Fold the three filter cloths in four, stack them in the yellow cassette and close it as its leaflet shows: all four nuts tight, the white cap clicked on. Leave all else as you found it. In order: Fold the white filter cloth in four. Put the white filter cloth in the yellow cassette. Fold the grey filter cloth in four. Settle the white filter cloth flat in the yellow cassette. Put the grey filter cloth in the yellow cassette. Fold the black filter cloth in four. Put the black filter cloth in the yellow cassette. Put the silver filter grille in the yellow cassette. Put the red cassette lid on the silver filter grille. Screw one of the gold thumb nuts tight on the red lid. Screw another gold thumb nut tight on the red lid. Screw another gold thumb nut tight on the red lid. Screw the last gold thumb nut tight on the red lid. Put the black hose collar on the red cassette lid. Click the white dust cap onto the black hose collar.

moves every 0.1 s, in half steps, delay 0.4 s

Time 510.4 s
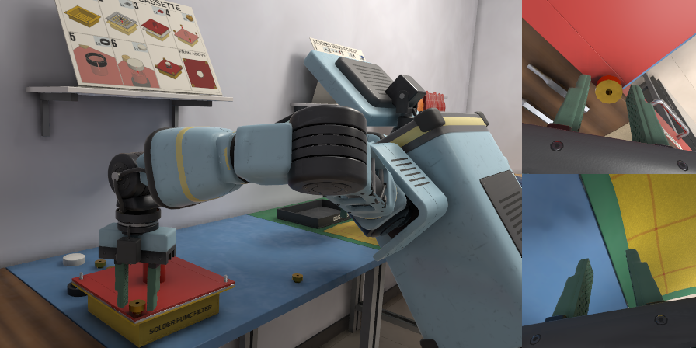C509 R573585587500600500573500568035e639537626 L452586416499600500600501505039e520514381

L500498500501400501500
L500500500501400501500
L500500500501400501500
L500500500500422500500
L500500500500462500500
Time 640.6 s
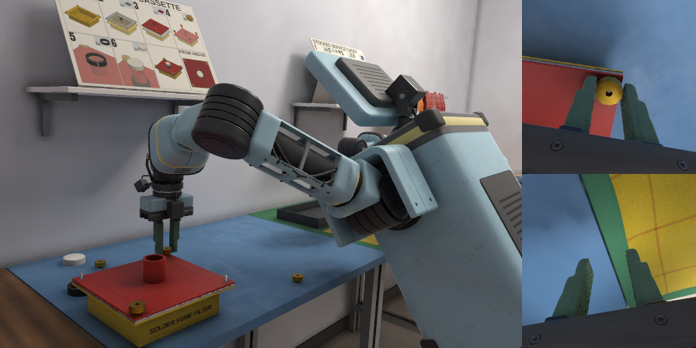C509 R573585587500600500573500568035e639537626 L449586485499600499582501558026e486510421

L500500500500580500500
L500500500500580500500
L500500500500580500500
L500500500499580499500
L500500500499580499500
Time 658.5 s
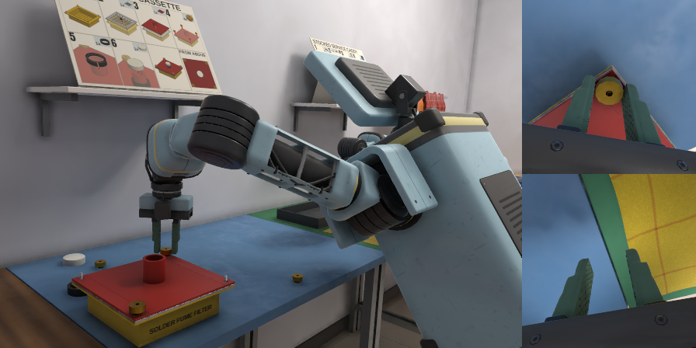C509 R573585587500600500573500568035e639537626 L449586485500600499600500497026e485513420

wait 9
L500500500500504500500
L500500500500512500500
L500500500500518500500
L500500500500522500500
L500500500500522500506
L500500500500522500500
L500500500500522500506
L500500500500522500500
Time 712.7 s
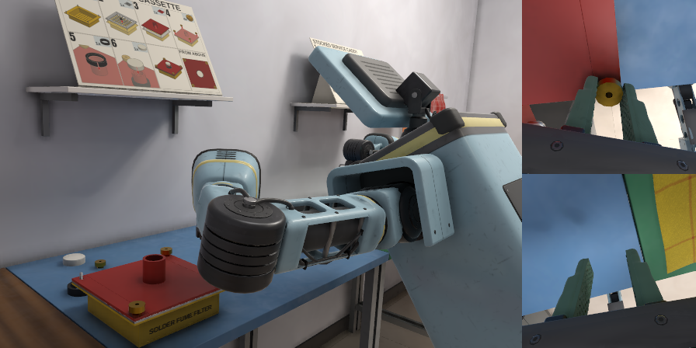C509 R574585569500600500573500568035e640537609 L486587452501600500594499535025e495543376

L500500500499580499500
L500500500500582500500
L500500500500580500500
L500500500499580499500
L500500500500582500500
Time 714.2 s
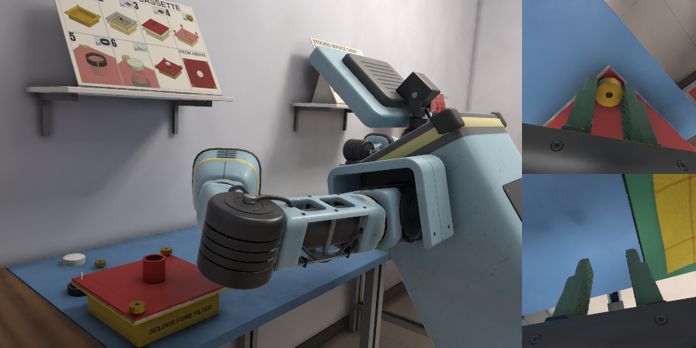C509 R574585569500600500573500568035e640537609 L486587452500600500469500405025e495543376

L501500499500534500500
hold
hold
L500500500500500500514
hold
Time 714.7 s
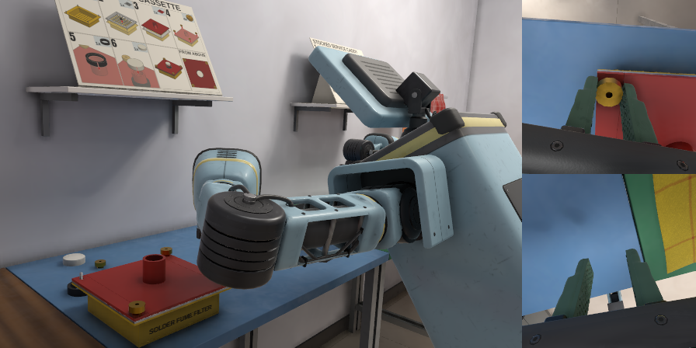C509 R574585569500600500573500568035e640537609 L486587452500600500417500444025e495543376

hold
hold
hold
L500500500500480500500
L500500500500442500500
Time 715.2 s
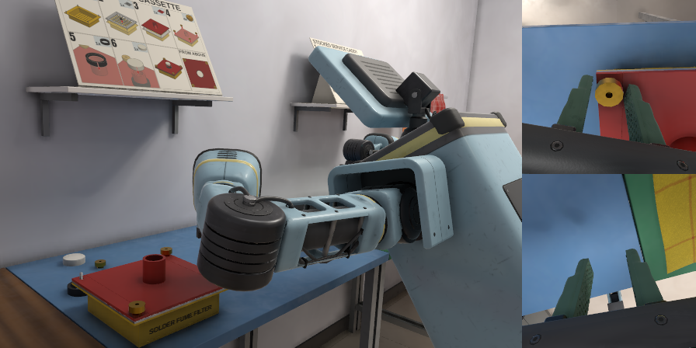C509 R574585569500600500573500568035e640537609 L486587452500600500416500445039e495543376

L500500500500412500500
L500500500500400500500
L500500500500398500500
L500500500499398501500
L500500500499398501500
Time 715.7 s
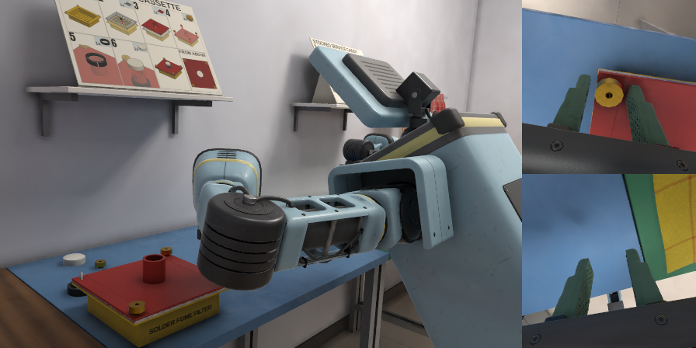C509 R574585569500600500573500568035e640537609 L486587452500600500442500419039e495542376

L500500500501400501500
L499500499501400501500
L501500499500398500500
L500500500500398500500
L500500500500400500500
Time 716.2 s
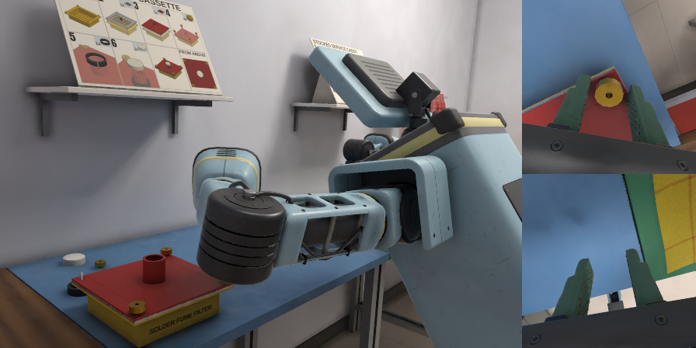C509 R574585569500600500573500568035e640537609 L486587452500600499531499405039e495542376

L500500500500400500500
L500500500500400500500
L500500500500400500500
L500500500500398500500
L500500500499400501500
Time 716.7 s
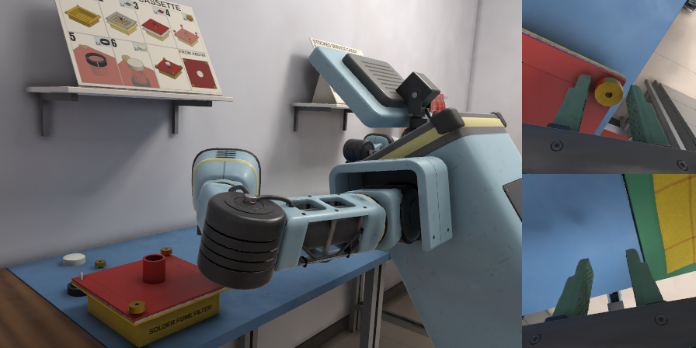C509 R574585569500600500573500568035e640537609 L486587452501600500595499469039e495542376

L500500500499424501500
L499500501500464500500
hold
L500500500
hold
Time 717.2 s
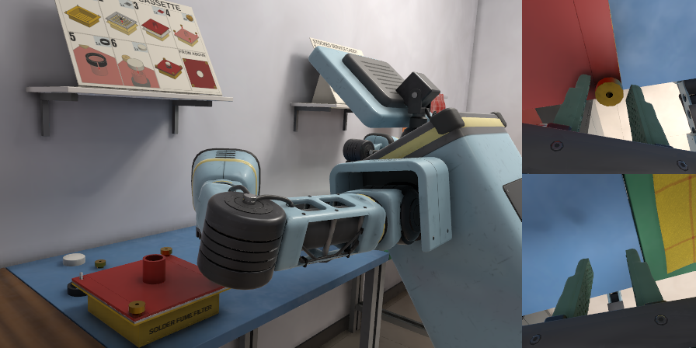C509 R574585569500600500573500568035e640537609 L486587452501600499586500552039e495542376

hold
L500500500500500500496
hold
L500500500500500500496
hold
L500500500500500500496
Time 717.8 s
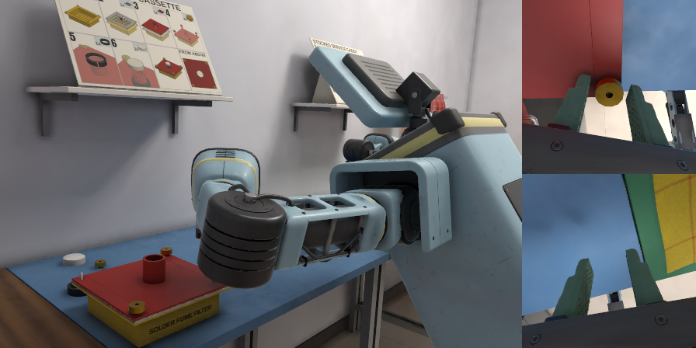C509 R574585569500600500573500568035e640537609 L486587452501600500583499555035e495542376

hold
L500500500500500500496
hold
L500500500500500500496
hold
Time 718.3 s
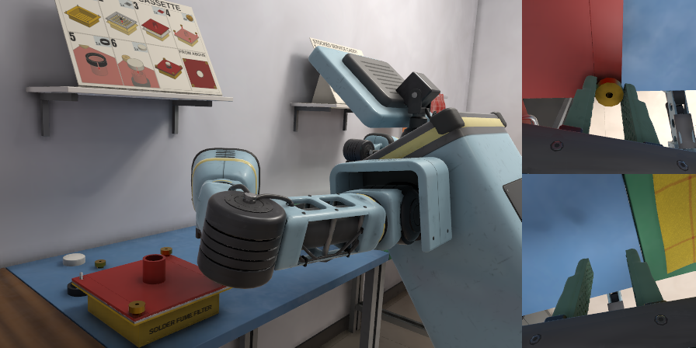C509 R574585569500600500573500568035e640537609 L486587452501600500583499555027e495542376

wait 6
L500500500500508500500
L500500500500536500500
L500500500500566500500
L500500500500578500500
L500500500500580500500
L500500500500580500500
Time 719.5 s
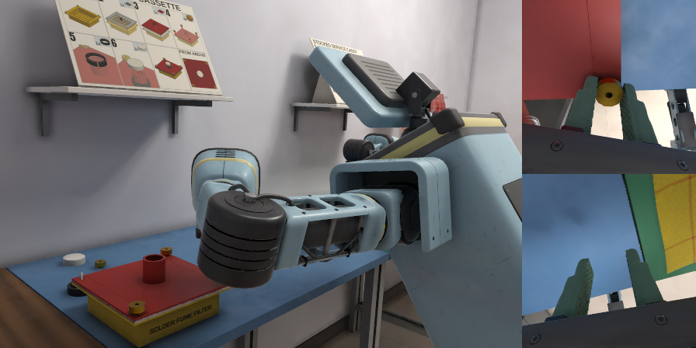C509 R574585569500600500573500568035e640537609 L486587452501600500589499545025e495542376

L500500500500582500500
L500500500500582500500
L500500500500580500500
L500500500499580499500
L500500500499580499500
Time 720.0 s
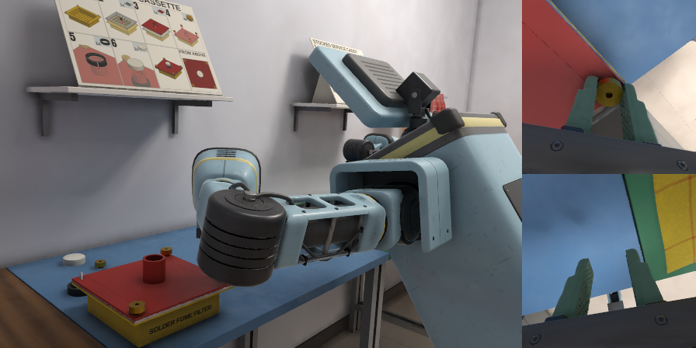C509 R574585569500600500573500568035e640537609 L486587452500600499596500474025e495541376

L500500500499580499500
L500500500499580499500
L500500500499580499500
L501498499500582500500
L501498499500582500500
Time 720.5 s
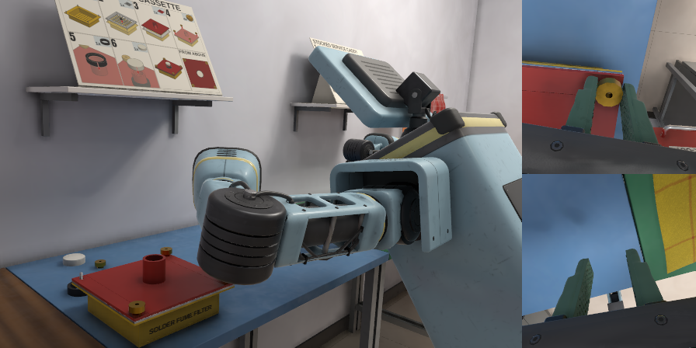C509 R574585569500600500573500568035e640537609 L486587452500600499553499415025e495541376

L500498500499580499500
L500498500499580499500
L500498500499582499500
L500498500500582500500
L501498499500580500500
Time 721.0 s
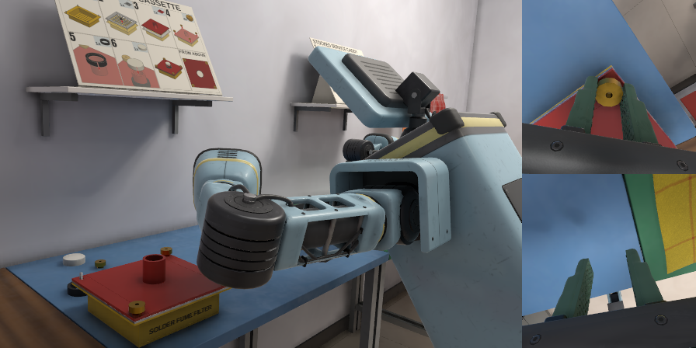C509 R574585569500600500573500568035e640537609 L486587452499600499481499402025e495542376

L501498499500572500500
L500498500500544500500
hold
hold
L500500500500500500514
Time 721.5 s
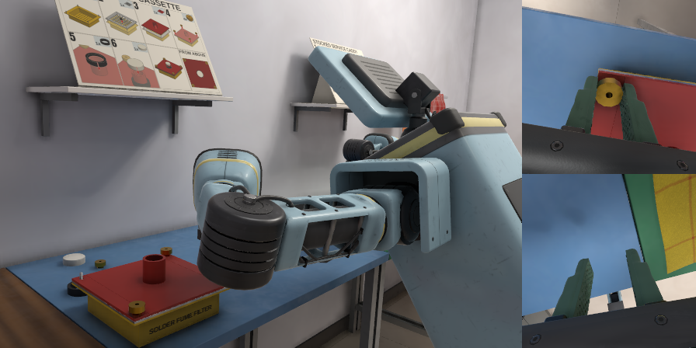C509 R574585569500600500573500568035e640537609 L486587452499600500421499439025e495543376

hold
hold
hold
hold
L500500500500490500500
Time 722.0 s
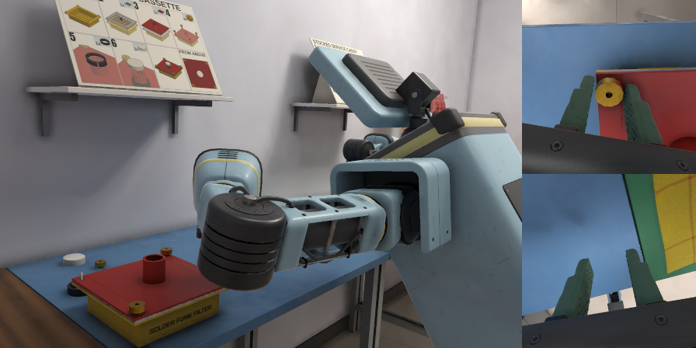C509 R574585569500600500573500568035e640537609 L486587452499600500416499445039e495543376

L500500500500454500500
L500500500500418500500
L500500500500402500500
L500500500500400500500
L500500500500400500500
L501500499499398501500
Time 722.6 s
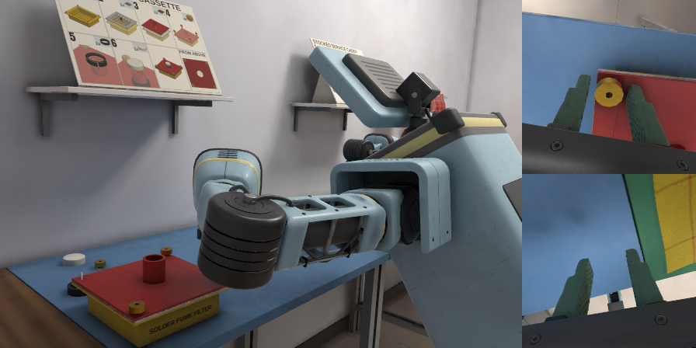C509 R574585569500600500573500568035e640537609 L486587452499600500438499421039e495542376

L501500499499400501500
L500500500501400501500
L500500500501400501500
L499500499500398500500
L500500500500398500500
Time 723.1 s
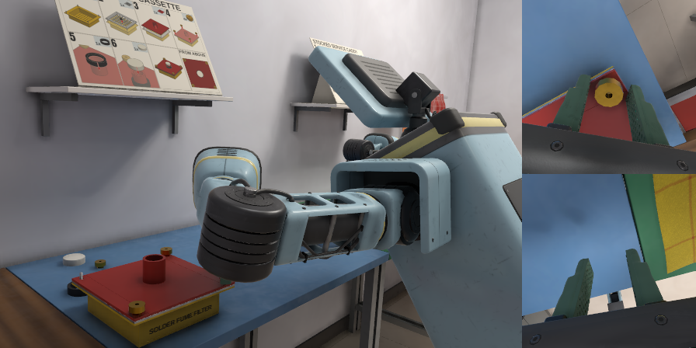C509 R574585569500600500573500568035e640537609 L486587452500600499526499403039e495540376

L500500500500398500500
L500500500500400500500
L500500500500398500500
L500500500500400500500
L500500500500398500500
